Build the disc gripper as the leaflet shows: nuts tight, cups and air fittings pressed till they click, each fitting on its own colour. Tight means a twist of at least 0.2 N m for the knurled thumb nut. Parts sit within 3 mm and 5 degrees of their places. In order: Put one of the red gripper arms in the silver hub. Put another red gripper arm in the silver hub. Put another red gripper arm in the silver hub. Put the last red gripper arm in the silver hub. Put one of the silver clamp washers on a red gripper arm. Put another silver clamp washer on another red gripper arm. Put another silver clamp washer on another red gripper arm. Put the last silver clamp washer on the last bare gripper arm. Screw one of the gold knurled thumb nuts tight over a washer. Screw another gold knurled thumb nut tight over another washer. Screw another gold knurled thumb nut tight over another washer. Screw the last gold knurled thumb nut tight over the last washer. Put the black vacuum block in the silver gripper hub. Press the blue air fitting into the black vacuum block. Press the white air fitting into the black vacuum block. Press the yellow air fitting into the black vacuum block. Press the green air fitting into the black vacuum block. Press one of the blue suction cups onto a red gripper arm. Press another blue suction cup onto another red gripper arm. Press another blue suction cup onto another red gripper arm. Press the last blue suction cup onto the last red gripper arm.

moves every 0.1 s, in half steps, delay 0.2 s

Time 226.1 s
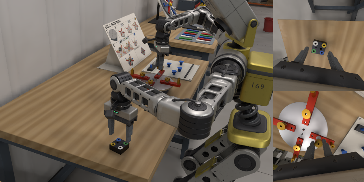C527 R535637593500600500474500597026e590575640 L494650457500600500416500554065e545595406

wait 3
R500502500
R500506500
R500510500
R500510500
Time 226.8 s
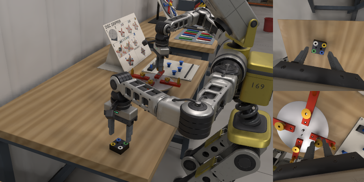C527 R535639593500600500474500597026e589576640 L494650457500600500416500554065e545595406

R502508501
R502508501
R500508500
R500508500e500498500
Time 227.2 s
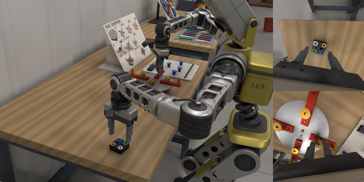C527 R535641593500600500474500597026e589577640 L494650457500600500416500554065e545595406

R500506500e499492497
Re498500499
hold
hold
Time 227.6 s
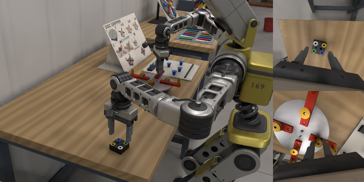C527 R535642593500600500474500597026e589577640 L494650457500600500416500554065e545595406

hold
R500504500500526500500
R500504500500554500500
R500504500500582500500e501492498
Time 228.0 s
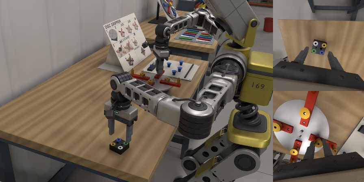C527 R535642593500600500474500597026e589577640 L494650457500600500416500554065e545595406

R500504500498602499500
R500504500498612499500e500488496
R500504500500614500500
R502504501500614500500
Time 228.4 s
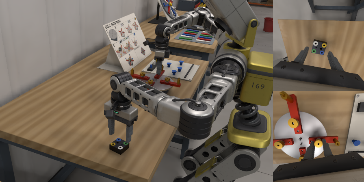C527 R535642593500600500529500596026e589576640 L494650457500600500416500554065e545595406

R502504501498612499500
R502504501498612499500e500486496
R502504501500614500500
R502504501500614500500
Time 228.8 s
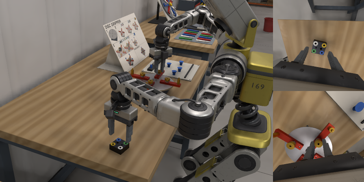C527 R535642593500600500591500542026e589574639 L494650457500600500416500554065e545595406

R502504501500614500500
R502504501501614498500e497484492
R502504501501612498500
R502504501500612500500
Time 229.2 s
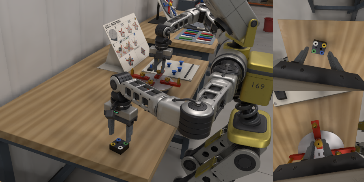C527 R535642593500600500592500460026e589571638 L494650457500600500416500554065e545595406

R502504501500614500500e501486494
R502504501501614498500
R502504501499614497500
R502504501498614499500e500482491
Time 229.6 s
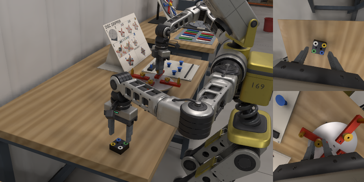C527 R535642593499600500532500405026e589568637 L494650457500600500416500554065e545595406

R502504501500612500500
R500504500501612498500
R500504500501614498500e497494496
R500504500500614500500
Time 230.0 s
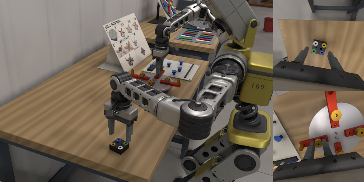C527 R535642593500600500451500413026e589564635 L494650457500600500416500554065e545595406

R500504500500612500500
R500504500500612500500
R500504500500610500500
R500504500500592500500
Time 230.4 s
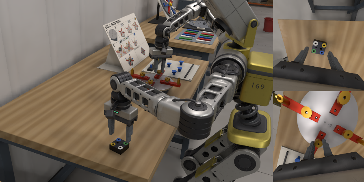C527 R535642593500600500402500478026e589562634 L494650457499600500416500554065e545595406

R500504500500570500510
R500504500500540500508
hold
hold
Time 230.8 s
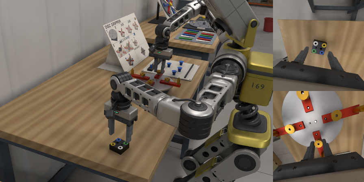C527 R535642593500600500410500544031e588559632 L494650457500600500416500554065e545595406

hold
hold
R500500500500468500500
R500500500500434500500
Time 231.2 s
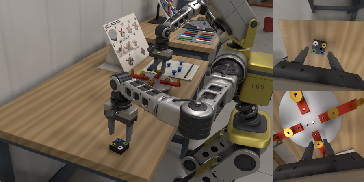C527 R535643593500600500413500550034e588559632 L494650457500600500416500554065e545595406

R500500500500408500500
R500500500500390500500
R500500500500382500500
R500500500500380500500e500516509
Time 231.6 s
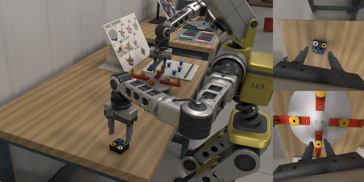C527 R535642593500600500400500499034e588562633 L494650457500600500416500554065e545595406

R500500500500380500500
R500500500500380500500
R500500500500380500500e501516507
R500500500500380500500
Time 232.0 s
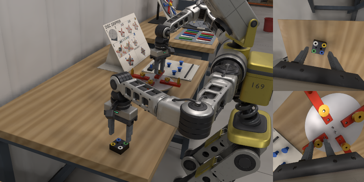C527 R535642593500600500439500421034e588566636 L494650457500600500416500554065e545595406

R500500500500380500500
R500502500500382500500e499514506
R500500500500382500500
R500500500500380500500
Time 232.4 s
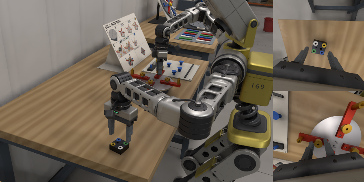C527 R535642593500600500523500403034e588570637 L494650457500600500416500554065e545595406

R500500500500380500500e502510505
R500500500500380500500
R500500500500380500500
R500502500500380500500e499510502
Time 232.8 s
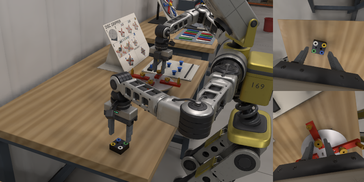C527 R535642593500600500590500457034e588573638 L494650457500600500416500554065e545595406

R500500500500380500500
R500498500500380500500
R500500500498380499500
R500502500500380500500e499508502
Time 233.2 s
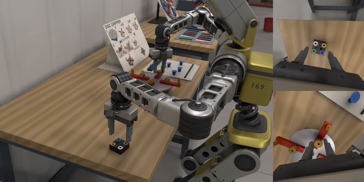C527 R535642593500600500590500544034e588575639 L494650457500600500416500554065e545595406

R500500500500380500500
R498500499500384500500
R500500500500398500500e501506503
R500500500500420500466
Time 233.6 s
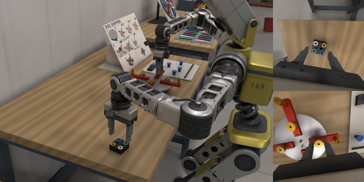C527 R535642593500600500522500598034e588578640 L494650457500600500416500554065e545595406

R500500500500454500500
hold
hold
R501502498500504500500
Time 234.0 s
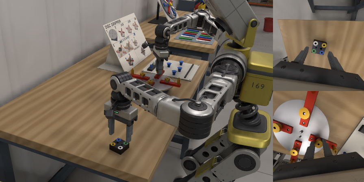C527 R534642593500600500474500596026e588579640 L494650457500600500416500554065e545595406

R501500498500526500500
R501502498500552500500
R501502498500582500500e501490498
R501502498500602500500
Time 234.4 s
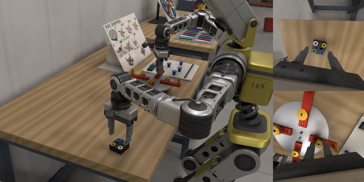C527 R534642593500600500487500599026e588579640 L494650457500600500416500554065e545595406

R501502498500610500500
R501502498500612500500e499492497
R501502498498614499500
R501502498498614499500e500486496
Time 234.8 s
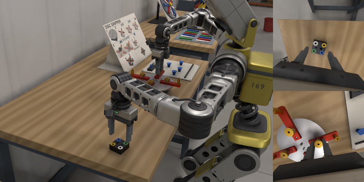C527 R534642593500600500557500582026e588577640 L494650457500600500416500554065e545595406

R499502497500614500500
R499502497500614500500
R499502497500612500500
R499502497500612500500e500486496
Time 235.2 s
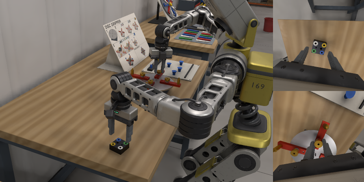C527 R535642593500600500599500512026e588575639 L494650457500600500416500554065e545595406

R499502497500612500500
R499502497500612500500
R499502497499614502500e500486496
R499502497499614502500
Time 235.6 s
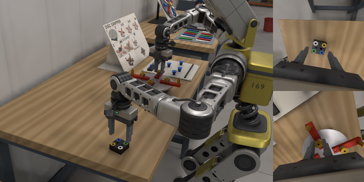C527 R535642593500600501575500434026e588572638 L494650457500600500416500554065e545595406

R499502497499612502500
R498502499500612500500e499486493
R498502499500612500500
R498502499500612500500
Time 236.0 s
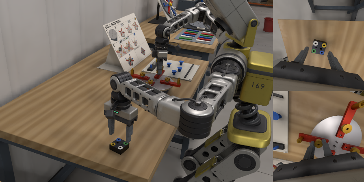C527 R535642593500600500501500400026e588570638 L494650457500600500416500554065e545595406

R498502499500612500500e499484493
R498502499500614500500
R498502499500614500500
R498502499500612500500e499478488
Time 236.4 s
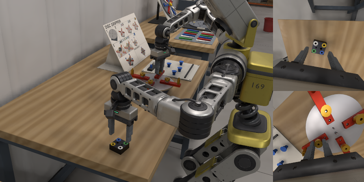C527 R535642593500600500426500432026e588567636 L494650457500600500416500554065e545595406

R498502499500612500500
R498502499500608500500
R500502500500592500500
R500502500500568500510
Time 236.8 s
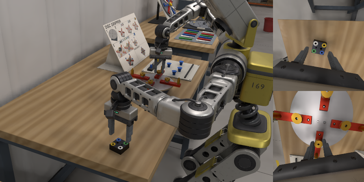C527 R535642593500600500400500510026e588562634 L494650457500600500416500554065e545595406

R500502500500538500508
hold
hold
R500498500
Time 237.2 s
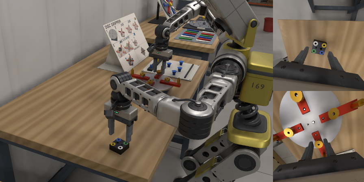C527 R535643593500600500413500550034e588560632 L494650457500600500416500554065e545595406

hold
hold
hold
R500500500500468500500
R500500500500434500500
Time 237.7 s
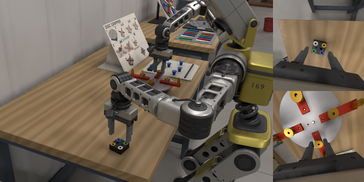C527 R535643593500600500413500550034e588560632 L494650457500600500416500554065e545595406

R500500500500408500500e499512506
R500502500500390500500
R498500499500382500500
R500500500500380500500
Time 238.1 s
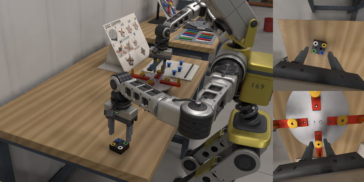C527 R535643593500600500400500509034e588562634 L494650457500600500416500554065e545595406

R500500500500380500500e499514506
R500500500500380500500
R500500500500380500500
R500502500499380502500
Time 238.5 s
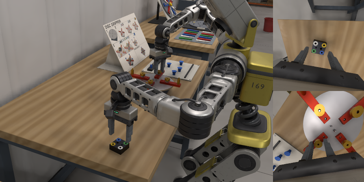C527 R535643593500600500430500429034e588566636 L494650457500600500416500554065e545595406

R500500500499380502500e502512505
R500500500500380500500
R500500500500380500500
R500500500500382500500
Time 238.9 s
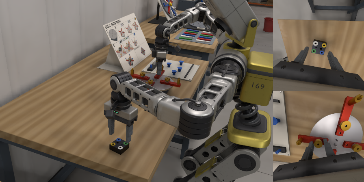C527 R535643593500600500512500401034e588570637 L494650457500600500416500554065e545595406

R500500500500382500500e498512504
R500500500500380500500
R500500500500380500500
R500502500500380500500e499508502
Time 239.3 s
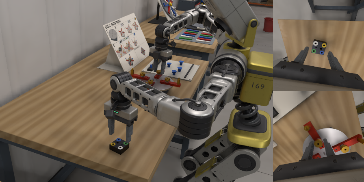C527 R535643593500600500585500447034e588573639 L494650457500600500416500554065e545595406

R500500500500380500500
R498500499500380500500
R500500500500380500500e499510502
R500500500500380500500
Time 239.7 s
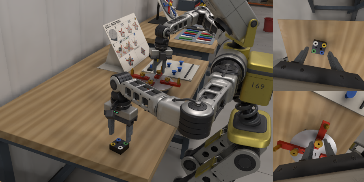C527 R534643593500600500594500534034e588575639 L494650457500600500416500554065e545595406

R500500500500380500500
R500500500500384500500e499508502
R500500500500398500500
R500500500500420500466
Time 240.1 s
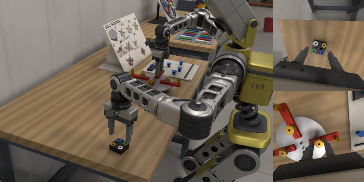C527 R534643592500600500532500595034e588578640 L494650457500600500416500554065e545595406

R500500500500454500500
hold
R501500498
R501500498500504500500
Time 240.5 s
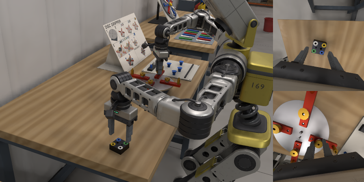C527 R534643593500600500475500597025e588579640 L494650457500600500416500554065e545595406

R501500498500526500500
R501500498500554500500e499490497
R501500498500582500500
R501500498500602500500
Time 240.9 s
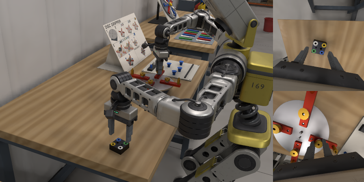C527 R534643593500600500481500598025e588580640 L494650457500600500416500554065e545595406

R501500498500612500500e501492498
R501500498498614499500
R500500496498614499500e500486496
R500500496500614500500
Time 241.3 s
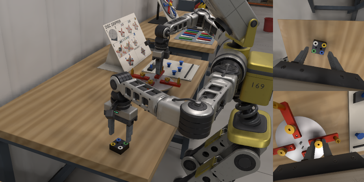C527 R534643593500600500548500588024e588578640 L494650457500600500416500554065e545595406

R500500496500614500500
R500500496500614500500
R500500496500614500500e498484495
R498500495500614500500
